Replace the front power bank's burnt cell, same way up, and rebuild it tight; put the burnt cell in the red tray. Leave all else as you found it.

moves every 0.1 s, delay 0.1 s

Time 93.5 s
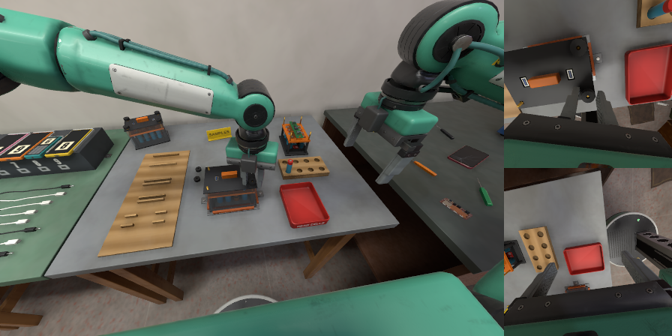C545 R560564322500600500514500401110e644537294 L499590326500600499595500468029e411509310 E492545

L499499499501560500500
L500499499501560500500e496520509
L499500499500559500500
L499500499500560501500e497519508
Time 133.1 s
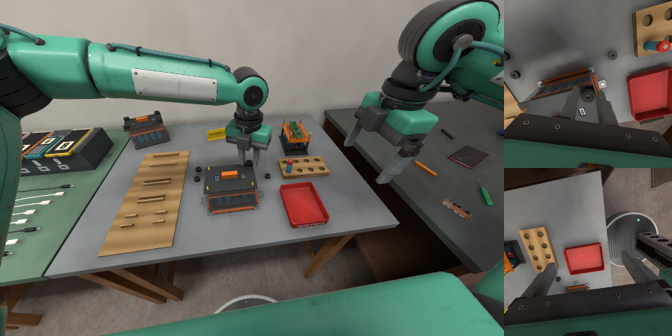C545 R560564322500600500514500401110e644537294 L497590344500600499591500457029e410517314 E492545

L499499499500559500500e496517506
L499500499500560500500
L499499499500560500500e498517506
L499500498500560500500
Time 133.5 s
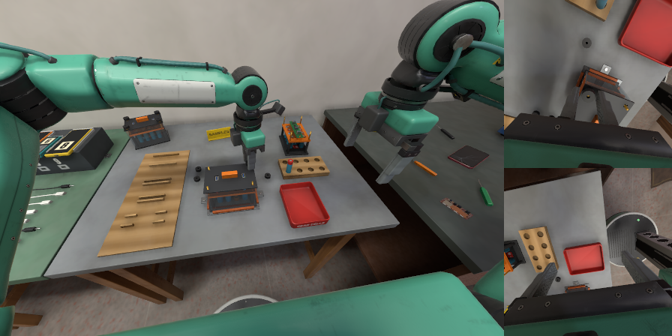C545 R560564322500600500514500401110e644537294 L497590344500600499523499403029e408524316 E492545

L499499498501559500500e498513504
L499499499501560500500
L499499499500559500500e500513504
L500500499500559500500
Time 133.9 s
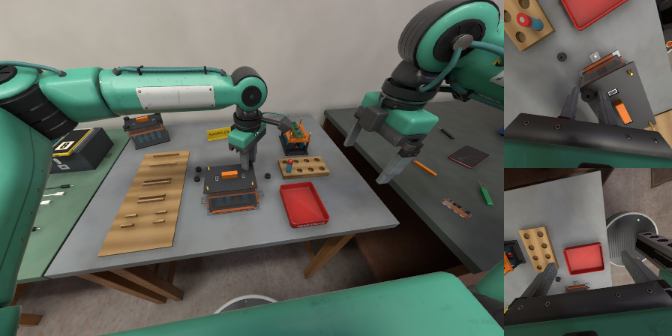C545 R560564322500600500514500401110e644537294 L497590344500600500438500421029e407531318 E492545

L500500499500560500500e500513504
L499499499500559500500
L499499499500559500500
L499499499501559500500e499511502
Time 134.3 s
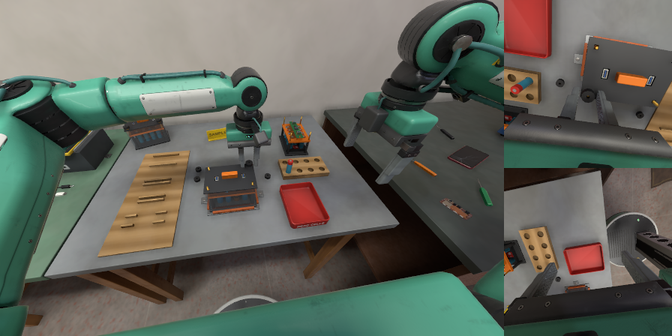C545 R560564322500600500514500401110e644537294 L497590344500600499400500499029e407537320 E492545

L499499499500561500500
L499499499500556500471e501509502
L499500499500535500500
hold
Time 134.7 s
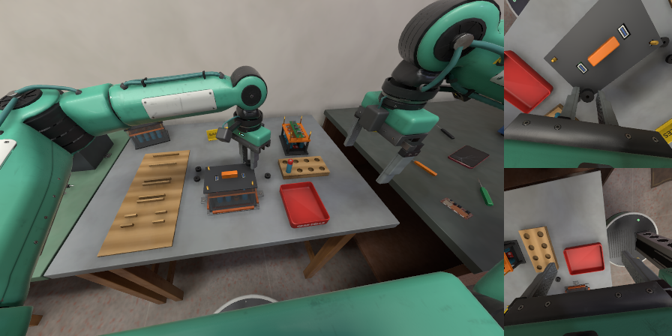C545 R560564322500600500514500401110e644537294 L497590344500600499432500573020e407541321 E492545

hold
L499499498500496500500
L499499498500475500500
L499499498500453500500e501493499
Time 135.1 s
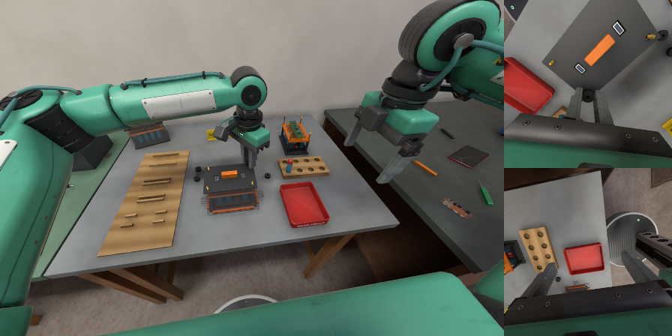C545 R560564322500600500514500401110e644537294 L497590344500600499430500572019e407541321 E492545

L499499498500442500500
L499499498500440500500e501489498
L499499499500440500500
L499499499500441500500e501488497
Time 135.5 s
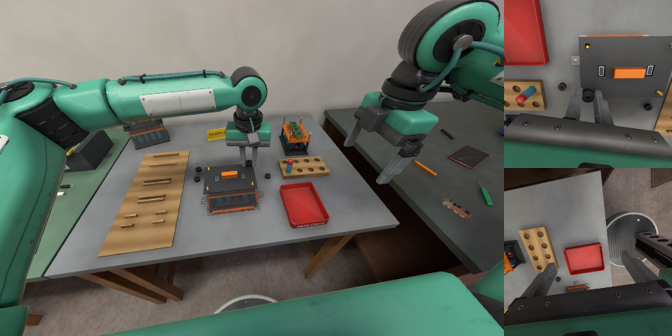C545 R560564322500600500514500401110e644537294 L497590344500600499400500494019e407538320 E492545

L499499499500441500500
L499499499500440500500e502488497
L499499499500440500500
L499499499500441500500e503487497
